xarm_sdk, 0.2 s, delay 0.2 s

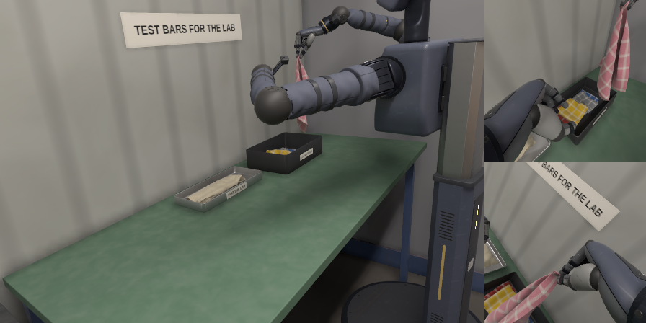R 551 -41 477, 30 26 -92, 70 59 39, 0, tips 14 39 126, 17 52 126, 7 45 62, -10 43 56, -22 42 51. L 471 192 303, -4 -60 -80, -96 25 -14, 16, tips 15 -25 124, 15 -68 126, 6 -43 74, -10 -41 66, -22 -39 60. Base. Camera -458 1160 530, 73 -60 -31, -66 -75 -9
right.set_servo_cartesian([551.1, -40.8, 476.8, 157.0, -0.2, 130.3])
right.set_gripper_position(0)
right.move_thumb(14.4, 38.9, 126.2)
right.move_index(16.6, 52.1, 125.8)
right.move_middle(6.5, 45.3, 62.5)
right.move_ring(-10.0, 42.7, 56.1)
right.move_little(-21.7, 41.6, 51.1)
left.set_servo_cartesian([470.9, 192.1, 302.9, -170.2, -35.5, -110.6])
left.set_gripper_position(140)
left.move_thumb(14.7, -24.9, 124.5)
left.move_index(15.3, -68.3, 125.6)
left.move_middle(6.4, -43.2, 74.4)
left.move_ring(-9.9, -40.5, 65.9)
left.move_little(-21.6, -39.3, 59.6)
base.move(0.0, 0.0, 0.0)

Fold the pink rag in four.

right.set_servo_cartesian([551.0, -38.5, 477.6, 157.1, -0.1, 130.3])
right.set_gripper_position(4)
right.move_thumb(15.4, 55.5, 121.1)
right.move_index(19.3, 36.7, 120.4)
right.move_middle(6.5, 45.1, 63.1)
right.move_ring(-10.1, 43.0, 55.9)
right.move_little(-21.2, 41.1, 51.5)
left.set_servo_cartesian([470.7, 194.1, 302.8, -170.1, -35.6, -110.6])
left.set_gripper_position(138)
left.move_thumb(14.8, -25.0, 124.5)
left.move_index(15.1, -68.0, 125.6)
left.move_middle(5.6, -43.4, 74.2)
left.move_ring(-10.0, -40.2, 66.3)
left.move_little(-21.4, -38.9, 60.1)
base.move(0.0, 0.0, 7.9)
